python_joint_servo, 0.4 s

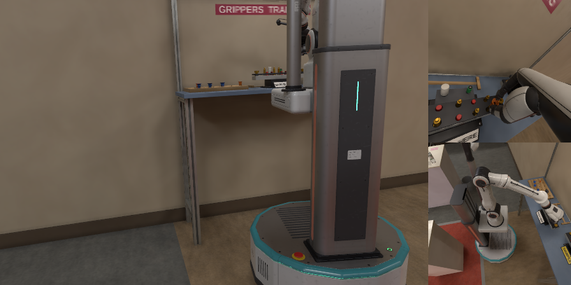R joints 4 -11 129 -41 28 46, 567 -60 991, 11 3 -99, 87 -49 8, 0, tips 30 50 177, 30 85 181, 8 57 91, -14 54 84, -30 53 77. Torso joints 455. Base. Camera -1214 513 934, 98 -4 -21, -5 -100 -5
arm.servo_j([0.064, -0.185, 2.258, -0.707, 0.497, 0.800])
arm.gripper.move(0.000)
arm.move_thumb(0.030, 0.050, 0.177)
arm.move_index(0.030, 0.085, 0.181)
arm.move_middle(0.008, 0.057, 0.091)
arm.move_ring(-0.014, 0.054, 0.084)
arm.move_little(-0.030, 0.053, 0.077)
torso.move(0.455)
base.move(0.000, 0.000, 0.000)

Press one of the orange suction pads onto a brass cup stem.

arm.servo_j([0.060, -0.185, 2.263, -0.719, 0.494, 0.815])
arm.move_thumb(0.031, 0.065, 0.173)
arm.move_index(0.029, 0.073, 0.177)
arm.move_middle(0.008, 0.056, 0.091)
